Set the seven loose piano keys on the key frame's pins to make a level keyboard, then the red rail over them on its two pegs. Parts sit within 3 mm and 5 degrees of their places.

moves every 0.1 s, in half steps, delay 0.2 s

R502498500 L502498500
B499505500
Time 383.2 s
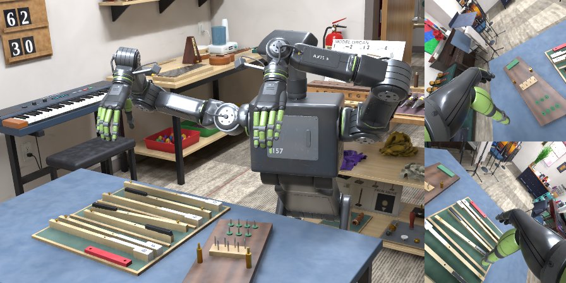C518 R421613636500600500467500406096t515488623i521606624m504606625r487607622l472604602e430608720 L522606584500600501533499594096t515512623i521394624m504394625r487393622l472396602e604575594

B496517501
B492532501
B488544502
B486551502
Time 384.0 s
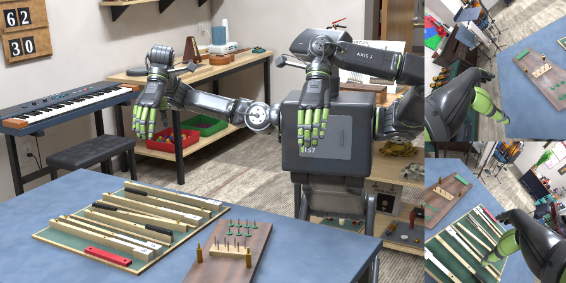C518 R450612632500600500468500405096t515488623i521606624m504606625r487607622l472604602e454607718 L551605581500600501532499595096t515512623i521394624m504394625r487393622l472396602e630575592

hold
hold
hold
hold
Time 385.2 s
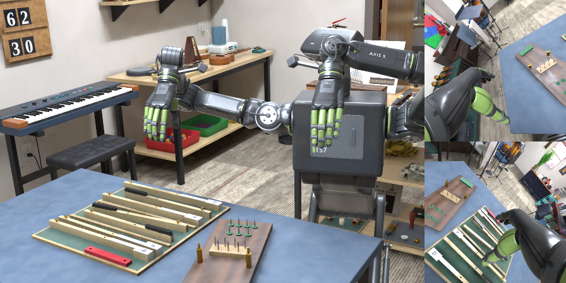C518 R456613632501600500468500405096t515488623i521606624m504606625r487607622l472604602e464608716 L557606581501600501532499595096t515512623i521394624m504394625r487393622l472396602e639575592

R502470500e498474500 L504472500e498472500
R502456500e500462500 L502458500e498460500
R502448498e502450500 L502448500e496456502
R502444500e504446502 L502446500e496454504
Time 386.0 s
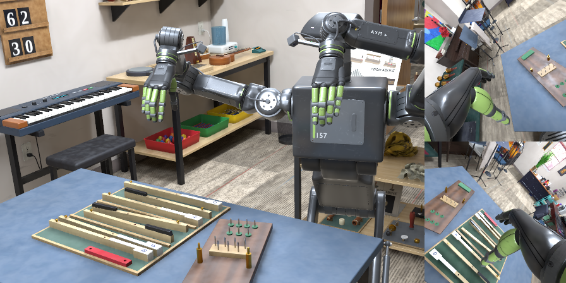C518 R456598632501600500468500405096t515488623i521606624m504606625r487607622l472604602e465593717 L557591581501600501532499595096t515512623i521394624m504394625r487393622l472396602e639563592

R502456500e500460500 L502456502e498458502
R504460500e498466498 L504462502e498460500
R504458502e498466498 L504460502e498460500
R502460502e498466500 L502460500e498460500
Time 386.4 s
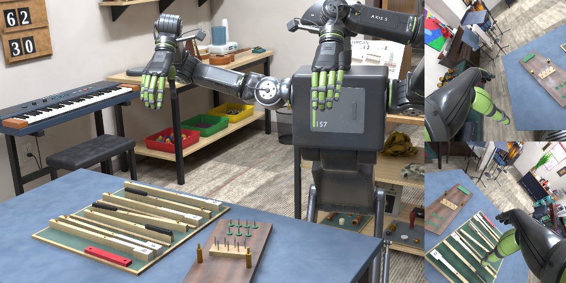C518 R456588631501600500468500405096t515488623i521606624m504606625r487607622l472604602e465582717 L557581581501600501532499595096t515512623i521394624m504394625r487393622l472396602e639551592

R502462500e496470498 L502464500e498460498
R504474500e494482496 L504474500e500468496
R504488500e496494498 Le500484498
Re498502498
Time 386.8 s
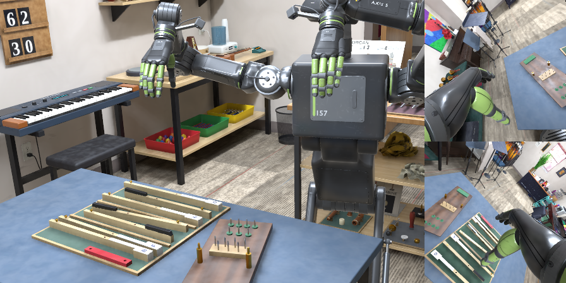C518 R456581631501600500468500405096t515488623i521606624m504606625r487607622l472604602e464576717 L557574581501600501532499595096t515512623i521394624m504394625r487393622l472396602e639545592

hold
hold
hold
hold
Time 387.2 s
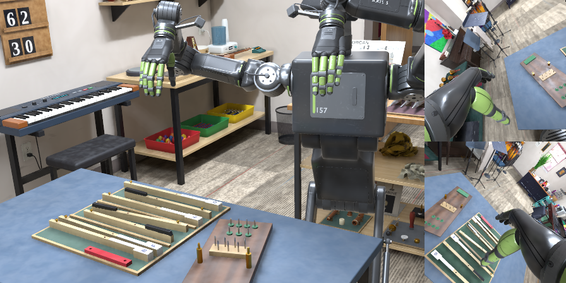C518 R456581631501600500468500405096t515488623i521606624m504606625r487607622l472604602e464576716 L557573581501600501532499595096t515512623i521394624m504394625r487393622l472396602e639543592

Rr500499500
Ri501500500m501500500r500480501l501492504 L502498502
R502496502i502500500m502500500r501448487l503463506
Rr502437457l507439486
Ri502500500r502457447l506446460
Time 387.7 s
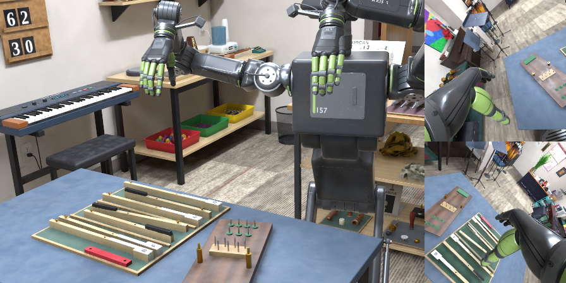C518 R456581631501600500468500405096t515488623i522605624m504606625r487594623l472599605e464575716 L557573581501600501532499595096t515512623i521394624m504394625r487393622l472396602e639543592

Rr502485460l505473455
Rr501499486l501496473
Rr500500498l500500491
Rr500500498
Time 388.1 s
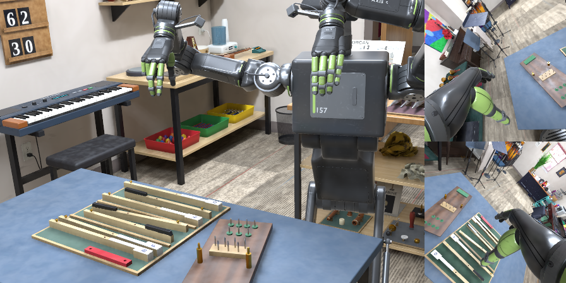C518 R456581631501600500468500405096t515488623i524605624m506606625r490540569l479539565e464575716 L557573581501600501532499595096t515512623i521394624m504394625r487393622l472396602e639543592

R502498500r500501497l500500498
R496502498498502498500r500500498
R486508495496504496500r500500499l500500498e496514498
R477514492496506494500l500500498e496514498
R471520490495506492500e496516498
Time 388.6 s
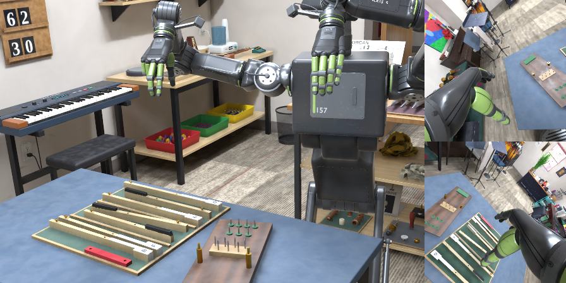C518 R455581631501600500468500405096t515488623i524605624m506606625r490540567l479539562e463576716 L557573581501600501532499595096t515512623i521394624m504394625r487393622l472396602e639543592

R465528485493508489500e493526491
R457536481493510487500e491530487
R454544476495510488500e491528485
R450552474495512490500e489532485
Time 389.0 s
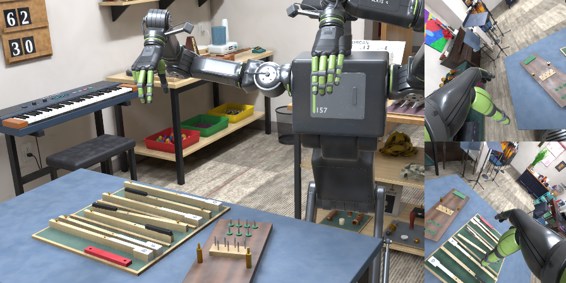C518 R449586628508600496463499407096t515488623i524605624m506606625r490540567l478539560e463580716 L557573581501600501532499595096t515512623i521394624m504394625r487393622l472396602e639543592

R450558468493512489500e490534479
R451564464495512490500e490534475
R453572462497512490500e490534471
R455576458498510494500e492530467 Le498496502
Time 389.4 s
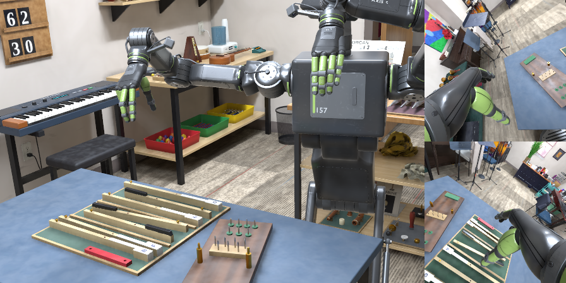C518 R438598622517598490455499411096t515488623i524605624m506606625r490540567l478539560e461587712 L557573581501600501532499595096t515512623i521394624m504394625r487393622l472396602e639543592

R459580457500508496500e491526465
R463576455502508500500e491522461
R467576455504508502500e493516459
R471568456504506504500e495514458
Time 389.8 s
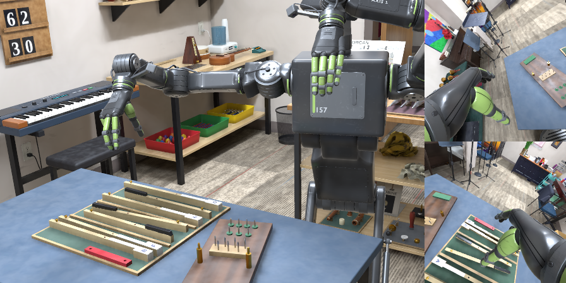C518 R428615613522597488449501414096t515488623i524605624m506606625r490540567l478539560e459594705 L557573581501600501532499595096t515512623i521394624m504394625r487393622l472396602e639542592

R473562460505504508500e495510456
R475558462507504511500e497506456
R476548466507504513500e499502460
R478538470507502515500e499500460
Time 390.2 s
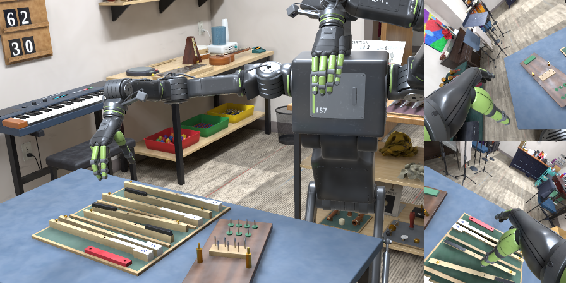C518 R420631603519598491445503416096t515488623i524605624m506606625r490540567l478539560e458597695 L557573581501600501532499595096t515512623i521394624m504394625r487393622l472396602e640542592

R480530474505500514500e500494468
R482522479505500514500e500496468
R481514485505500514500e500492472
R485510487505500512500
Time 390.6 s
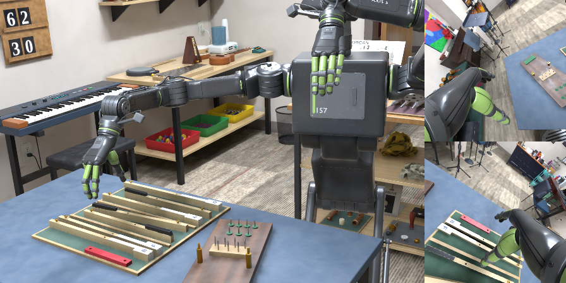C518 R415641596510599496444503417096t515488623i524605624m506606625r490540567l478539560e457597686 L557573581501600501532499595096t515512623i521394624m504394625r487393622l472396602e640542592

R489504491503500508500
R494502494502500506500
hold
R502498502
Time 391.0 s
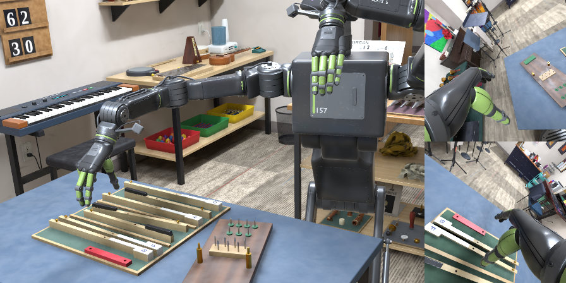C518 R410644593502600500444501417096t515488623i524605624m506606625r490540567l478539560e458596681 L557573581501600501532499595096t515512623i521394624m504394625r487393622l472396602e640542592

hold
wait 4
R506494502
R506492502
hold
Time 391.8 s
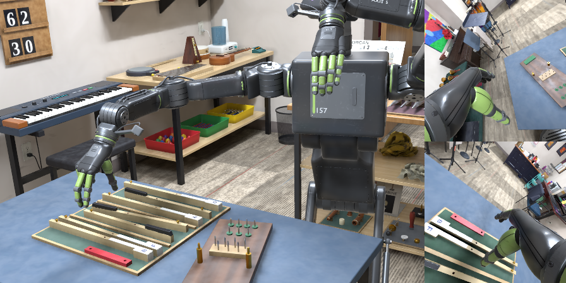C518 R410645593501600500444500417096t515488623i524605624m506606625r490540567l478539560e458596681 L557573581501600501532499595096t515512623i521394624m504394625r487393622l472396602e639542592

hold
hold
R502518502t500510501i500486501m500489500
R502542502500500502500t500512501i500485501m500488500e500504498
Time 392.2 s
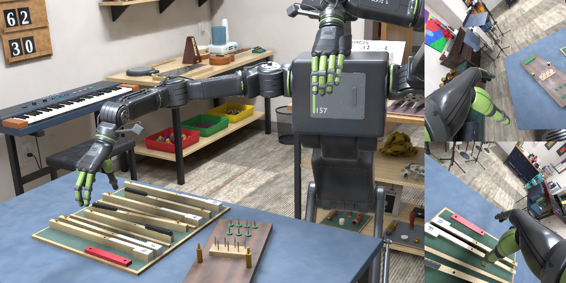C518 R410644593501600500444500417096t515488623i524605624m506606625r490540567l478539560e458596681 L557573581501600501532499595096t515512623i521394624m504394625r487393622l472396602e639542592

R502556502t500513501i500487500m500488500e500512494
R500556502t500512500i500489500m500488500e502518494
R502556502t500513500i500488500m500488500
R502548502t500512500i500488500m500488500
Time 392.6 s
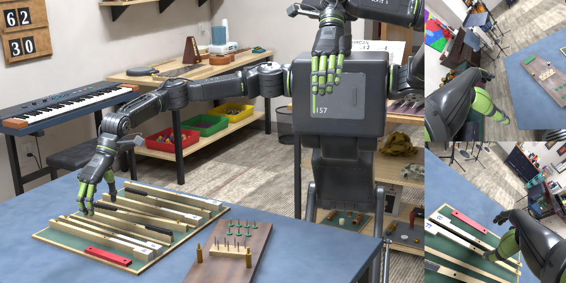C518 R410654593500600500444500417076t515501624i524590625m506593625r490540567l478539560e458597681 L557573581501600501532499595096t515512623i521394624m504394625r487393622l472396602e639542592

R502538502t500511500i500488500m500488500
R502530502t500511500i500488500m500488500
R504514502t500510500i500488500m500488500
R504502502t500509500i500494500m501488500
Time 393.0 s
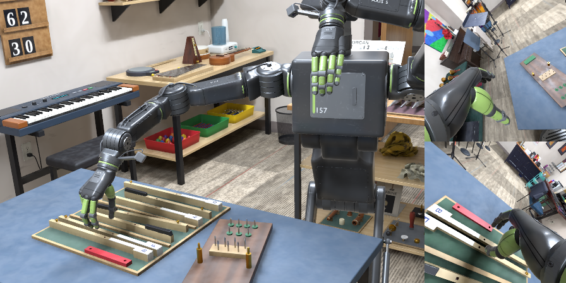C518 R409664594500600500444500417046t515515624i524574626m506578625r490540567l478539560e458601680 L557573581501600501532499595096t515512623i521394624m504394625r487393622l472396602e639542592

Rt500509500i500495500m501495500
Rt500503500i500498500m500495500
Rt500504500
Rt500503499i500498499m500497499r500500499
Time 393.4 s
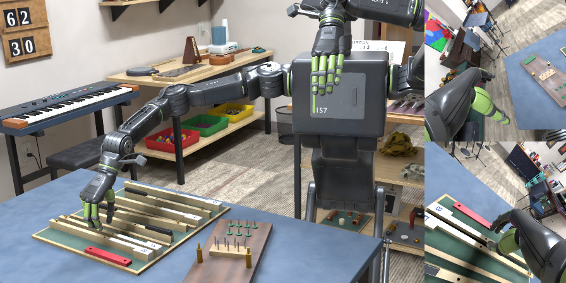C518 R410666594500600500444500417024t515527625i524565626m507566626r490540567l478539560e459602680 L557573581501600501532499595096t515512623i521394624m504394625r487393622l472396602e640542592

Rt501509498i499495499m500495498r500500498l501501498
Rt500501500i499500500m500501500r500501500l501500500
R502498500t500501501i500500501m500499501
R500512498t500503500i500499500m500499500r500501500l500500501
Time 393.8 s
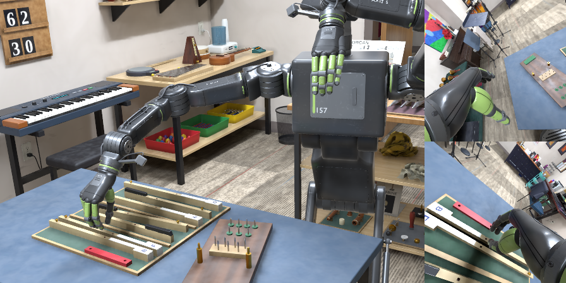C518 R409666594500600500444500417014t516532623i523561625m506561624r490540565l479539559e459602680 L557573581501600501532499595096t515512623i521394624m504394625r487393622l472396602e640542592

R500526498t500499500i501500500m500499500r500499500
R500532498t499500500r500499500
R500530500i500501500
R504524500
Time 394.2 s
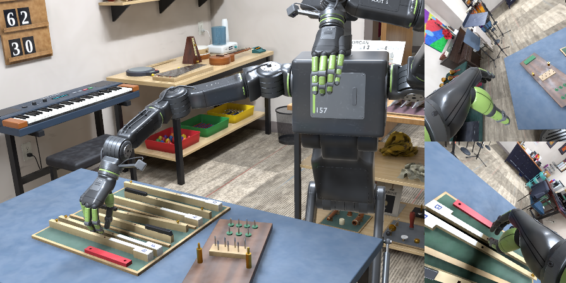C518 R409670593500600500444500417014t516532624i524561625m506561625r490540566l479539560e459604678 L557573581501600501532499595096t515512623i521394624m504394625r487393622l472396602e640542592

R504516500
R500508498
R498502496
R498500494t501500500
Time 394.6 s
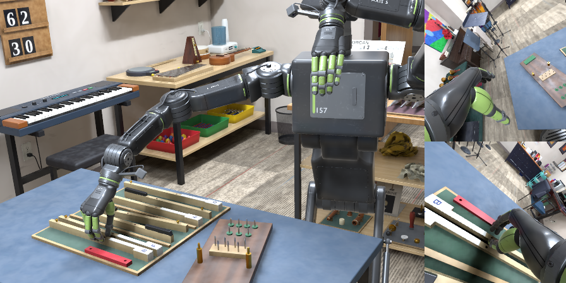C518 R409675593500600500444500417015t515531624i523562625m506562625r490540566l479539560e460606676 L557573581501600501532499595096t515512623i521394624m504394625r487393622l472396602e639542592

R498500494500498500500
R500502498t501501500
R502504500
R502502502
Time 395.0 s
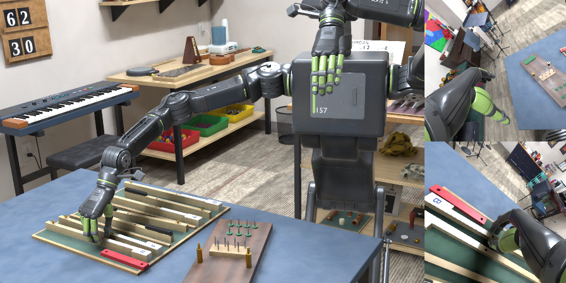C518 R408676592500600500445500417015t515531624i523562625m506562625r490540566l479539560e460607674 L557573581501600501532499595096t515512623i521394624m504394625r487393622l472396602e639542592

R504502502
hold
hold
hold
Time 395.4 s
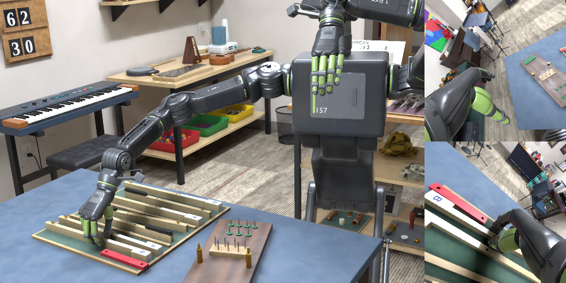C518 R408678592500600500445500417015t515532624i523562625m506562625r490540566l479539560e461608673 L557573581501600501532499595096t515512623i521394624m504394625r487393622l472396602e639542592

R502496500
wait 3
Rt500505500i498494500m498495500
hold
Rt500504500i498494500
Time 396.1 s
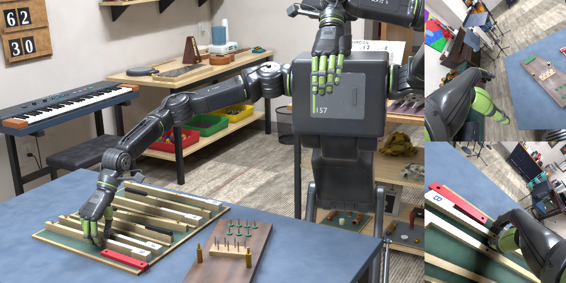C518 R408678592500600500445500417015t515532624i523562625m506562625r490540566l479539560e461608673 L557573581501600501532499595096t515512623i521394624m504394625r487393622l472396602e639542592

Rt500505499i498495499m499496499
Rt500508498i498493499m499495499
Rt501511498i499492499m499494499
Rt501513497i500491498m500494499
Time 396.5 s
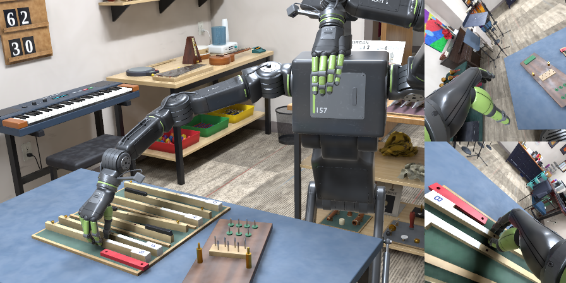C518 R408678591500600500445500417009t515534625i520557626m504558626r490540566l479539560e461608673 L557573581501600501532499595096t515512623i521394624m504394625r487393622l472396602e639542592

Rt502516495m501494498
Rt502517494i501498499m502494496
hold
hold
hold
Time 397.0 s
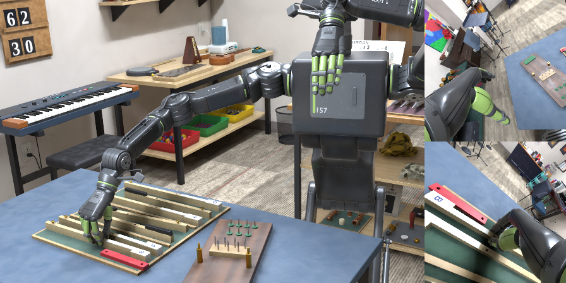C518 R408677592500600500445500417007t515534625i521557627m504557626r490540566l479539560e461608673 L557573581501600501532499595096t515512623i521394624m504394625r487393622l472396602e639542592

R504480500t499501499i499498499m499497499
R504460500t499502499m499496498
R502440502i499498499m499494498
R504432502t499506498m500494497
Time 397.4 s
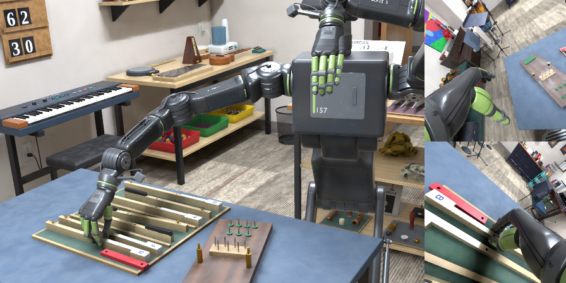C518 R408676592500600500445500417008t515536625i522559627m504559626r490540566l479539560e461608674 L557573581501600501532499595096t515512623i521394624m504394625r487393622l472396602e639542592

R504432502t499508498m500493497
R504442502t499511497m501494497e496474506
R502464502
hold
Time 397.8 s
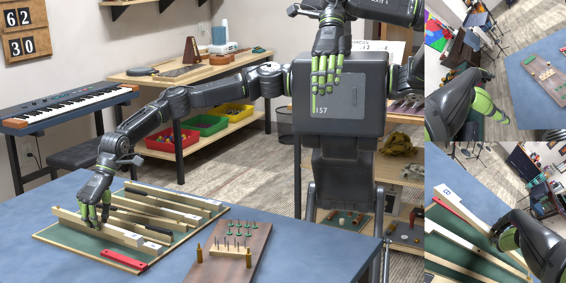C518 R408664592500600500445500417008t515534625i521559627m503557625r490540566l479539560e459603677 L557573581501600501532499595096t515512623i521394624m504394625r487393622l472396602e640542592

Rt498502499m501500500
R504498500t498504499
Rt498505499m502500500
Rt499507499i499498499m501498499
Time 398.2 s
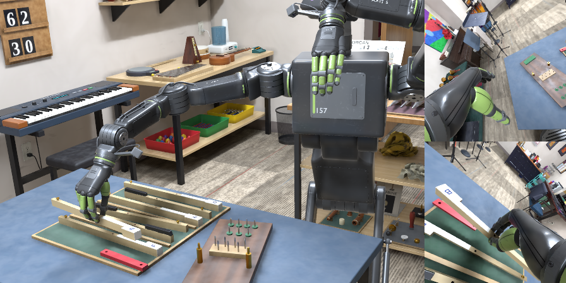C518 R408660592500600500445500417008t515535625i521560627m504557625r490540566l479539560e459600677 L557573581501600501532499595096t515512623i521394624m504394625r487393622l472396602e639542592

Rt500509498m501496498
Rt501510497m499493497
R504494502
R504488502504500504500
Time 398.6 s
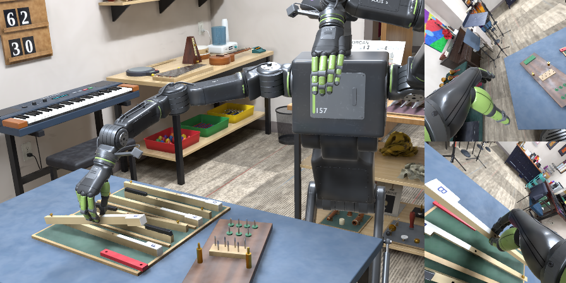C518 R408660591500600500445500417009t513536625i520560626m505559626r490540566l479539560e459600677 L557573581501600501532499595096t515512623i521394624m504394625r487393622l472396602e640542592

R504480500505500508500
R504478500507500511500
R508478499507500509500
R528486496504496506500
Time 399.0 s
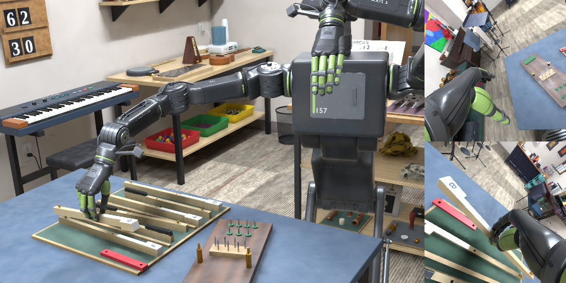C518 R408658592497600502445500417008t514536625i520561627m504559626r490540566l479539560e459599677 L557573581501600501532499595096t515512623i521394624m504394625r487393622l472396602e640542592

R553494490500492504500
R571496487500484502500
R583496486500476502500
R587496485498468502500
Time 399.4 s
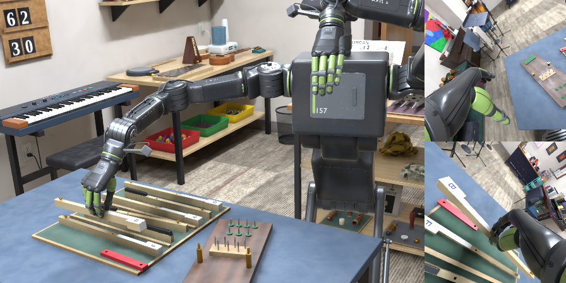C518 R413656590492600505447500415008t514537625i520561627m504559626r490540566l479539560e458598679 L557573581501600501532499595096t515512623i521394624m504394625r487393622l472396602e640542592

R589498485498460502500
R587498485496454502500
R585498484496450500500
R581496486498446500500
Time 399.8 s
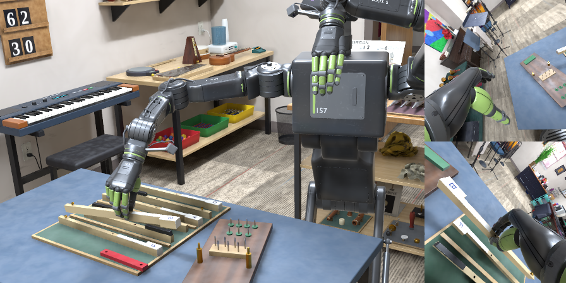C518 R431656587490599502468498405008t514537625i520561627m504558626r490540566l479539560e458598683 L557573581501600501532499595096t515512623i521394624m504394625r487393622l472396602e639542592

R575496486498444500500e501498492
R569496487498444500500
R565496489500444500500
R563498489500444498500
